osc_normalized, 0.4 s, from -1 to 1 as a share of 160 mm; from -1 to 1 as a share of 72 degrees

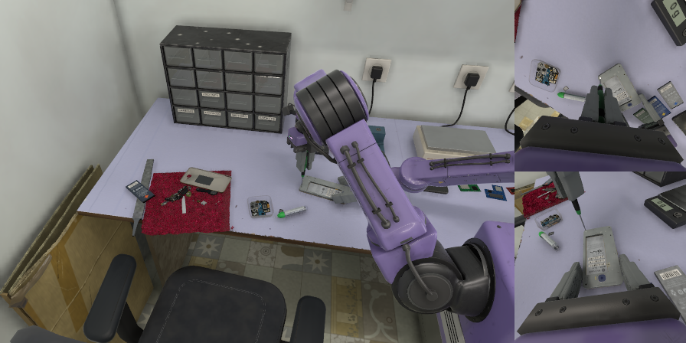R 487 330 20, 18 81 -56, 98 -22 0, 68. L 486 442 99, -1 0 -100, 54 -84 -1, 13. Camera -282 448 756, 73 12 -67, 16 -99 0

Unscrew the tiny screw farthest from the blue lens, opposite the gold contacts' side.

[0.000, 0.000, 0.000, 0.000, 0.000, 0.000, -0.26, -0.005, -0.003, -0.030, 0.000, 0.000, 0.079, 1.00]
